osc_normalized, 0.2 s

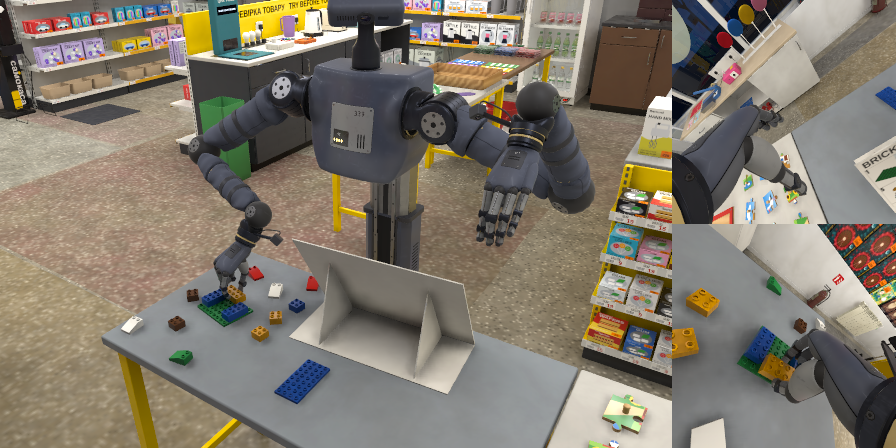R 374 -220 43, -1 -6 -100, 98 -20 0, 14, tips 15 27 124, 15 67 125, 7 45 62, -10 43 56, -22 42 51. L 382 477 443, 0 0 -100, -100 0 0, 96, tips 15 12 123, 21 -106 124, 4 -106 125, -13 -107 122, -28 -104 102. Base. Camera 1286 760 907, -73 -51 -45, -56 83 -2

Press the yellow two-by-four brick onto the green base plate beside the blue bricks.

[-0.013, -0.002, -0.037, 0.018, -0.110, -0.001, 1.00, 0.000, 0.000, 0.000, 0.000, 0.000, 0.000, 0.000, 0.000, 0.000, 0.000, 0.000, 0.000, 0.000, 0.000, 0.000, 0.000, 0.000, 0.000, 0.000, 0.000, 0.000, -1.00, 0.000, 0.000, 0.000, 0.000, 0.000, 0.000, 0.000, 0.000, 0.000, 0.000, 0.000, 0.000, 0.000, 0.000, 0.000, 0.000, 0.000, 0.000]
